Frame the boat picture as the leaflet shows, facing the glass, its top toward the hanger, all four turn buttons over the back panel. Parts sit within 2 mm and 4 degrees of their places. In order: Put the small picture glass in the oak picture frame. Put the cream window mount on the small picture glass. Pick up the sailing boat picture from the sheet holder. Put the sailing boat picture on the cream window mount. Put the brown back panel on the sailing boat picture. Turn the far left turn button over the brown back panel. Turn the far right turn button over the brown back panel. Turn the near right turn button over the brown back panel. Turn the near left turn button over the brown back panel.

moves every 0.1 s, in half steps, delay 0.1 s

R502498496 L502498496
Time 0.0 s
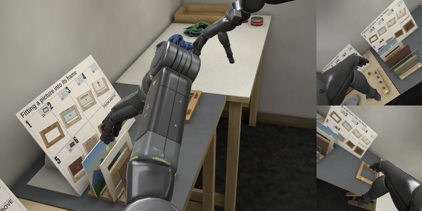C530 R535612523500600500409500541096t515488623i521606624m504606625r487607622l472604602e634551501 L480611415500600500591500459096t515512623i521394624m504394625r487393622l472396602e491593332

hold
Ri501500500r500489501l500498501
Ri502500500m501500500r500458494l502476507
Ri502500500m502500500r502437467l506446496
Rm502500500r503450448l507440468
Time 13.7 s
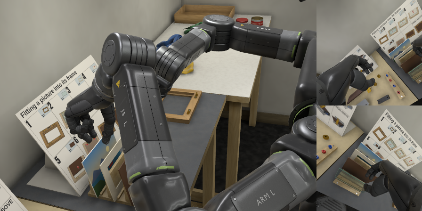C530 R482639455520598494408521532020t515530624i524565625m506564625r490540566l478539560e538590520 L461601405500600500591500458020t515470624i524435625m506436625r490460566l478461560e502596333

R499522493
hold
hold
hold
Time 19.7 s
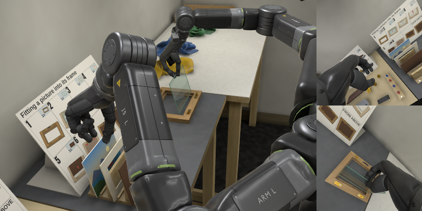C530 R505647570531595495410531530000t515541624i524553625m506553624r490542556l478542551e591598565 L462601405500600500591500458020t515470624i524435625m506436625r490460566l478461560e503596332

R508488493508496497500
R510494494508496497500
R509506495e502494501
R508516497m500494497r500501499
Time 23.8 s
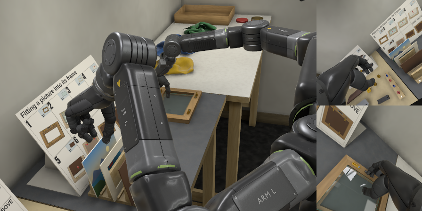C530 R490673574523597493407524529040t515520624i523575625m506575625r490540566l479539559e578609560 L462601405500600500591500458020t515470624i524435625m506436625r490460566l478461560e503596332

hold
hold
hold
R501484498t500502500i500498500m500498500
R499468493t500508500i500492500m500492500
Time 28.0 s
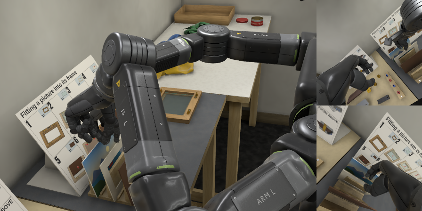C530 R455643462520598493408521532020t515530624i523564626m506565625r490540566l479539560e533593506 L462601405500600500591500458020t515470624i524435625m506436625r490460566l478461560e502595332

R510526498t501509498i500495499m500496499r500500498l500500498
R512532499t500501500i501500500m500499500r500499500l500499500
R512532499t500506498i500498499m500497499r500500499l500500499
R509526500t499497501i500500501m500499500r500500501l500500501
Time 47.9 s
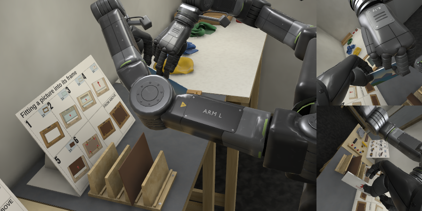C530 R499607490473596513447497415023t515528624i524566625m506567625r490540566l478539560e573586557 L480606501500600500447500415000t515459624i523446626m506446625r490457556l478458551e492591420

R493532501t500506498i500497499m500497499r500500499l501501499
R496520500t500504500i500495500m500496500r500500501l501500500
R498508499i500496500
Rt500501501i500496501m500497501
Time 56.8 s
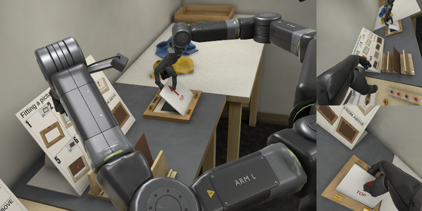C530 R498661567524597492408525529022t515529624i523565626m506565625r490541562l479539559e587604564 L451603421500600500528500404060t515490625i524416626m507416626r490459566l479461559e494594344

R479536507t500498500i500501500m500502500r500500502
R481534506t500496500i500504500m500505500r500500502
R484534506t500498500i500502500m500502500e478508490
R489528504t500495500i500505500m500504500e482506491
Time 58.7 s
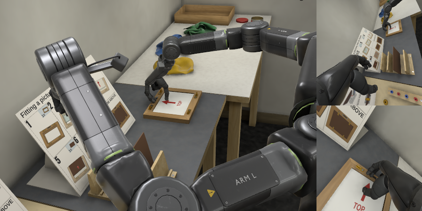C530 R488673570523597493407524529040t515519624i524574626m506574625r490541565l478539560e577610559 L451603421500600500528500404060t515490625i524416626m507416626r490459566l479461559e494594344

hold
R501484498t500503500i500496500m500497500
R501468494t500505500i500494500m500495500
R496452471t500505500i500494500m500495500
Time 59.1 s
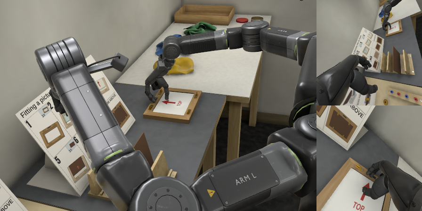C530 R488672570523597493407524530037t515521624i524572626m506573625r490541566l478539560e578609560 L451603421500600500528500404060t515490625i524416626m507416626r490459566l479461559e494594344

R495446446t500504500i500494500m500495500
R489452417t500504500i500495500m500495500
R484460399m500496500
R482470387t500504500e470480488
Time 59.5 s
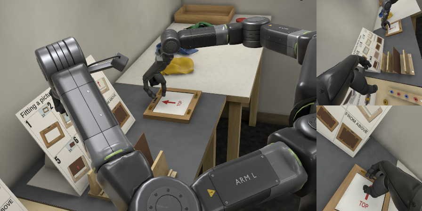C530 R487663559523597493407524530025t515526624i524565626m506566625r490541566l478539560e578606560 L451603421500600500528500404060t515490625i524416626m507416626r490459566l479461559e494594344

R482470385i500498499m500498499
R484472386500500500500t501508498i499496498m500495498r500500498l501500498
R484472386t500501500i500500499m500499500r500499501l501500500
R482470387499500502500i500502501m500501501
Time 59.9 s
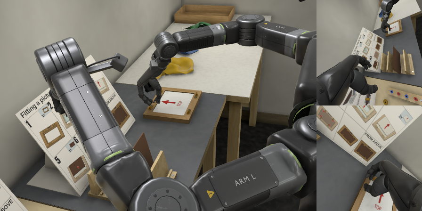C530 R483658538522597493407523530015t515532623i523561624m506562624r490541565l479539559e572603557 L451603421500600500528500404060t515490625i524416626m507416626r490459566l479461559e494594344

R483472388499502502500l500500501
R483472388e449484464
R483472388
R483470388502500501500
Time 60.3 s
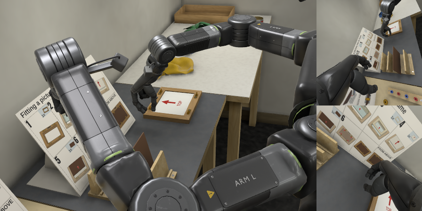C530 R479653516521597493408523531019t515530624i523564626m506564625r490540566l479539560e563601552 L451603421500600500528500404060t515490625i524416626m507416626r490459566l479461559e494594344

R485472388
R485472388
R483472388499500502500e446482438
R483472388e445482431
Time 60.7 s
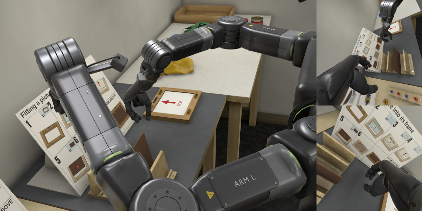C530 R476648495521598494407522531019t515530624i523564626m506564625r490540566l479539560e552598542 L451603421500600500528500404060t515490625i524416626m507416626r490459566l479461559e494594344

R484472390e445482425
R485472388e448484419
R484470390499502502500e453482417
R485474393e459482416
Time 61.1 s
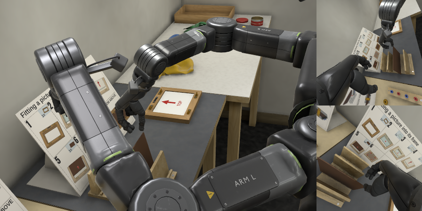C530 R472643474521598493407522531019t515530624i523564626m506564625r490540566l479539560e542595529 L451603421500600500528500404060t515490625i524416626m507416626r490459566l479461559e494594344

R487480407
R491496436501500503500
R497512465
R503516490
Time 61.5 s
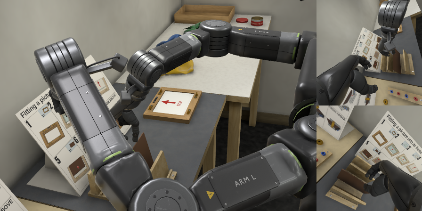C530 R469641457520598494407521532019t515530624i523564626m506564625r490540566l479539560e535592514 L451603421500600500528500404060t515490625i524416626m507416626r490459566l479461559e494594344

R503506499
hold
hold
hold
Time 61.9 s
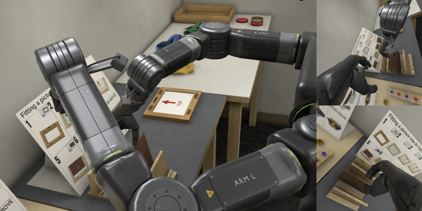C530 R469643457519598493407520532019t515530624i523564626m506564625r490540566l479539560e535593513 L451603421500600500528500404060t515490625i524416626m507416626r490459566l479461559e494594344

R504506500t500502500i500498500m500499500
R507516499t501507499i500496499m500496499r500501498l500500499
R509528500t500502500i500498500m500499500r500501500
R511532501t500507498i500496499m500496499r500500499l500500499
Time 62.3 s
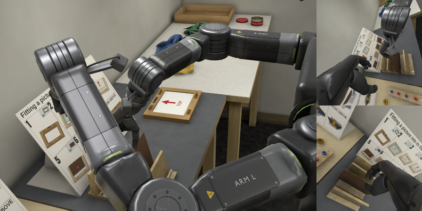C530 R469645456519598493407520532013t516533624i523561625m506562625r490540565l479539559e535594513 L451603421500600500528500404060t515490625i524416626m507416626r490459566l479461559e494594344

R509532500t499498500i501500500m500500501r500500501l500500501
R509524500t500500501i500498500m500498500l500500501
R507516499t500500501i500497500m500496500
Rt500503501i500496500m500495500
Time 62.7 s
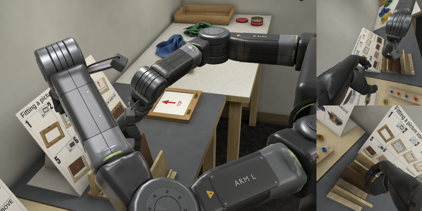C530 R471651456519598493407520532011t515534624i524560625m506560625r490540566l478539560e535598514 L451603421500600500528500404060t515490625i524416626m507416626r490459566l479461559e494594344

Rt500505500i500496500m500495500
Rt500505500i500496500m500495500
Rt500505500i500495500m500495500
Rt500501500i500495500m500499500
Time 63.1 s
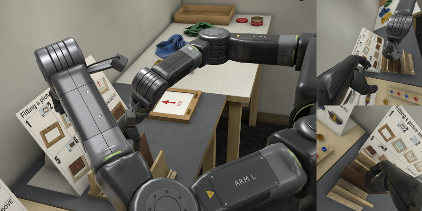C530 R471652456519598493407520532001t515538625i524555625m507554626r490540566l478539560e535598514 L451603421500600500528500404060t515490625i524416626m507416626r490459566l479461559e494594344

Rt500505498i499499499m500498498l501500499
Rt501512495i498497498m499495497r500500497l501500498
Rt502518493i498495497m499493496l501500497
R502496501i498493497m499492496r500500497
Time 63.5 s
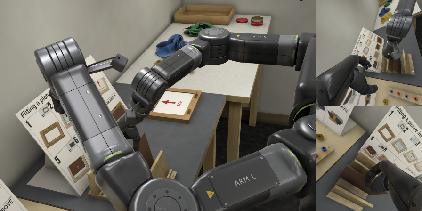C530 R471651456519598493407520532000t515540624i523554625m506554625r490540565l479539559e535598514 L451603421500600500528500404060t515490625i524416626m507416626r490459566l479461559e494594344

R502484501r500500497l501500497
R503468504i499493497r500500497
R508454520r500500497l500500498
R516452541r500500497l500500498
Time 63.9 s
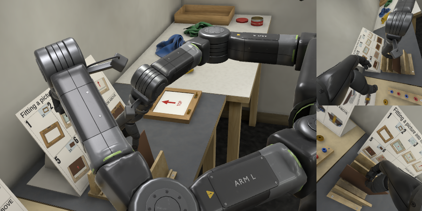C530 R471648456519598493407520532000t515540624i523554625m506553625r490540561l480539555e535597514 L451603421500600500528500404060t515490625i524416626m507416626r490459566l479461559e494594344

R527464573e528478562
R538478596499500497500r500501497l500501498e540486582
R543488614e554494595
R545488618e561498594
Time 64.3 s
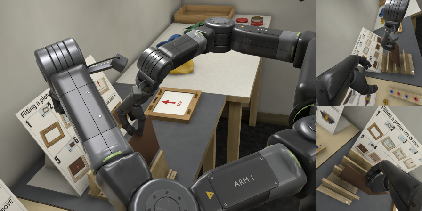C530 R476643470520598493408521532000t515540624i524553625m506553625r491541558l479540553e540593525 L451604421500600500528500404060t515490625i524416626m507416626r490459566l479461559e494594344

R544488617500500500500r499501499l500501499
R544490615
R543490614
R542492616r500501499l500501499
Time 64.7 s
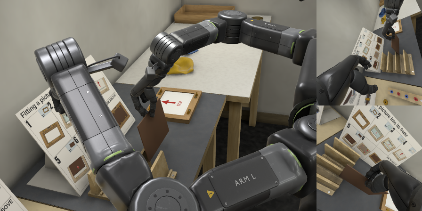C530 R483641492519598493407521532000t515540624i524553625m506553625r490542557l478541552e552593542 L451603421500600500528500404060t515490625i524416626m507416626r490459566l479461559e494594344

R540494619501500498500e575498561
R537496620500498496500
R534496619501498494500
R532500618501498494500
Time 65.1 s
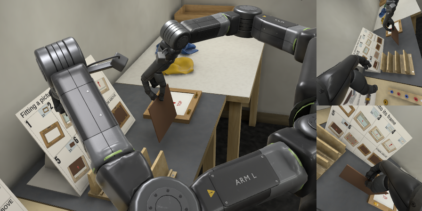C530 R491640515521597493408522531000t515540624i524553625m506553625r490542556l478542551e567594554 L451603421500600500528500404060t515490625i524416626m507416626r490459566l479461559e495594344

R530500621501500494500
R530500621501500494500
R530500621501500494500e553500523
R531500619501498494500e550498520
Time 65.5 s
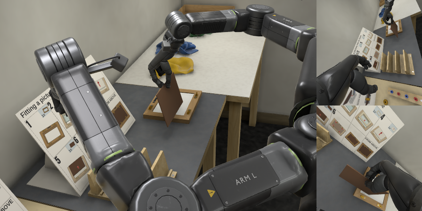C530 R496640537525597494409526531000t515540624i524553625m506553625r490542556l478542551e579595561 L451603421500600500528500404060t515490625i524416626m507416626r490459566l479461559e495594344

R531500619501498494500e541500516
R532500618e536502513
R527508609502500496500e527504509
R524518596502500496500
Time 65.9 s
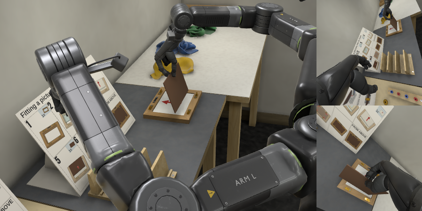C530 R502641560529596494409529530000t515540624i524553625m506553625r490542556l478542551e587595564 L451603421500600500528500404060t515490625i524416626m507416626r490459566l479461559e494594344

R517528562502498496500
R510532529
R504522506
hold
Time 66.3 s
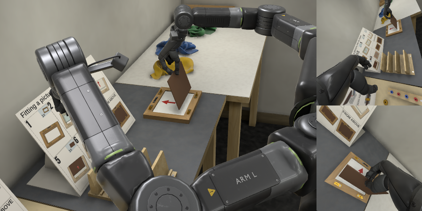C530 R505646571531595495410531529000t515540624i524553625m506553625r490542556l478542551e590597565 L451603421500600500528500404060t515490625i524416626m507416626r490459566l479461559e495594344

hold
hold
R510504494503498499500
R516510490
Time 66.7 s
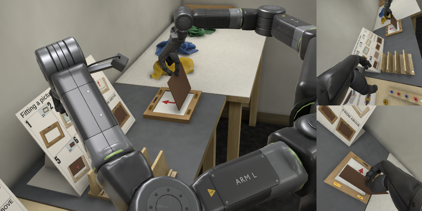C530 R505647571531595495410531529000t515540624i524553625m506553625r490542556l478542551e590598565 L451603421500600500528500404060t515490625i524416626m507416626r490459566l479461559e495594344

R516518490503498499500
R510518494
R506514492
R505504489
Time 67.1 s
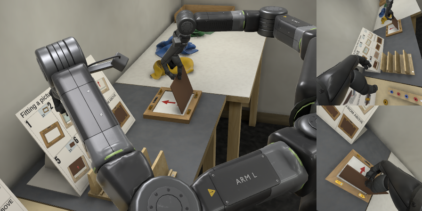C530 R507651569531595497409531529000t515540624i524553625m506553625r490542556l478542551e592599566 L451603421500600500528500404060t515490625i524416626m507416626r490459566l479461559e495594344

R503500484
R503498484
R503500493496500500500
R506504501490498502500
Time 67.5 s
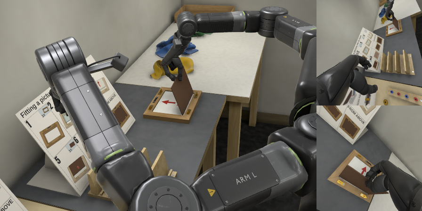C530 R507651567531595497409531529000t515540624i524553625m506553625r490542556l478542551e593599566 L451603421500600500528500404060t515490625i524416626m507416626r490459566l479461559e495594344

R509506504
R512506503495500502500t501512496i499495498m500494497r500501500
Rt500504498i500498499m500498499r500501500
Rt500499500i500501500m500501500r500499500
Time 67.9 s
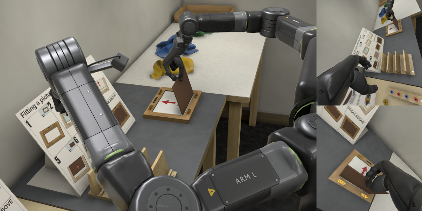C530 R508652568530595493409531527000t515540624i524553625m507553625r490543556l478542551e594600566 L451603421500600500528500404060t515490625i524416626m507416626r490459566l479461559e494594344

Rt500499500r500499500
Rt500499500i500502500m500502500
Ri500502500m500502500
R500498500t500498500i500502500m500502500
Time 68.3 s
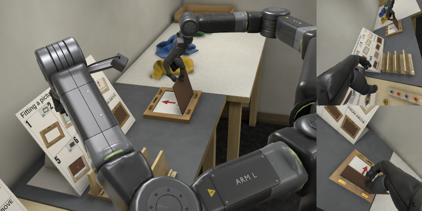C530 R508652568530595493409531527003t514538624i524555625m506555625r490542556l478542551e595600566 L451603421500600500528500404060t515490625i524416626m507416626r490459566l479461559e495594344

R492500503501500503500t501496500i500504500m500505500r500499502l500499501
R481506506500502504500t501497500i500503500m500503500r500499506l501498505
R474514507501502507500t501495500i500506500m500506500r500499505l500499504
R469522509501502507500t500497500i500503500m500503500l500499502
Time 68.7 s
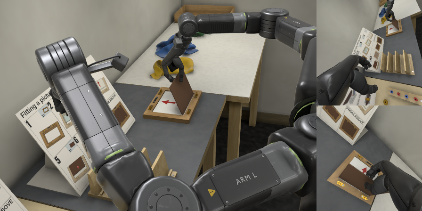C530 R506653569528596492409529528010t515534624i524559625m506559625r490541560l478540554e594601566 L451603421500600500528500404060t515490625i524416626m507416626r490459566l479461559e495594344

R469530509501502507500t500494500i500505500m500506500r500500502l501498503
R471536510501502507500t500497500m500503500r500500502
R474540507t500494500i500505500m500505500r500500502l501499503e477514493
R476540508t500497500r500500502e475510492
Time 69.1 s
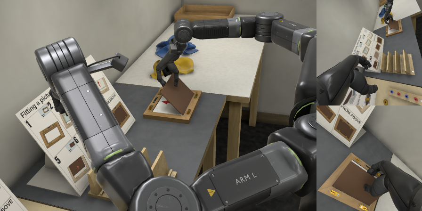C530 R500659571524597492408525529021t515529624i524565625m506565625r490541563l479538557e590603565 L451603421500600500528500404060t515490625i524416626m507416626r490459566l479461559e495594344

R477538507t500494500i500505500m500505500r500500502
R477536507t500497500i500502500m500503500r500500502l500501501
R479538506t500495500i500504500m500504500
R484538506
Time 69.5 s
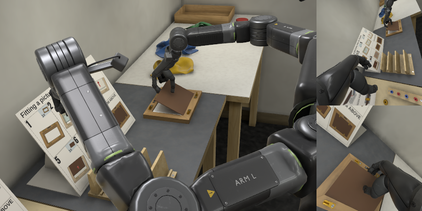C530 R495667572524597492408525529031t515524624i524570625m506570625r490541565l479539559e585606563 L451603421500600500528500404060t515490625i524416626m507416626r490459566l479461559e494594344

R490532502t500496500i500504500m500504500l500500501
R495522502
R495512502
R492506503
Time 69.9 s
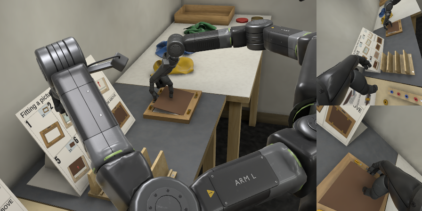C530 R493673573524597493408525529040t515520624i524575625m507574625r490541566l479539560e581609561 L451603421500600500528500404060t515490625i524416626m507416626r490459566l479461559e494594344

R488500503
R485496504
hold
hold
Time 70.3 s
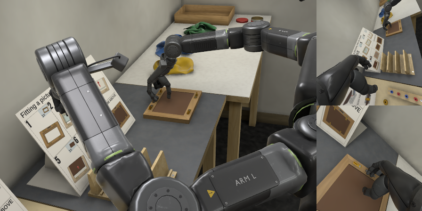C530 R490674574524597493408525529040t515520624i524575625m507575625r490541566l479539560e579610560 L451603421500600500528500404060t515490625i524416626m507416626r490459566l479461559e494594344

hold
R502486501
R501474498
R500460482499500497500
R498452463498500495500
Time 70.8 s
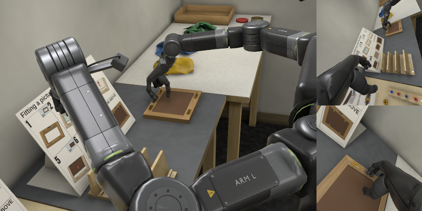C530 R490672574524597493408525529040t515520624i524575625m507575625r490541566l479539560e578609560 L451603421500600500528500404060t515490625i524416626m507416626r490459566l479461559e494594344

R496456445496500489500
R496466436495500487500
R497480443496500489500
R497486461497500492500
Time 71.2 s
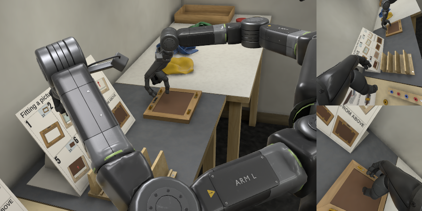C530 R489664565529595491409531529040t515520624i524575625m507575625r490541566l479539560e576606559 L451603421500600500528500404060t515490625i524416626m507416626r490459566l479461559e494594344

R501492480e489490495
hold
hold
hold
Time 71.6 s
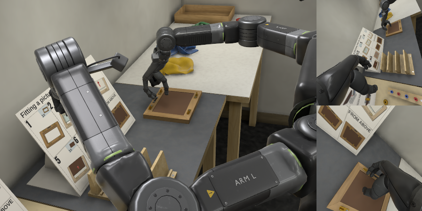C530 R489662560533594490410534528040t515520624i524575625m507575625r490541566l479539560e574604558 L451603421500600500528500404060t515490625i524416626m507416626r490459566l479461559e494594344

Rt501500500
Rt516507501i501511501m500504502r500499501
Rt540525494i502536496m500521503r500498515l500499504
Rt550546478i502553484m499554495r496523547l496508530
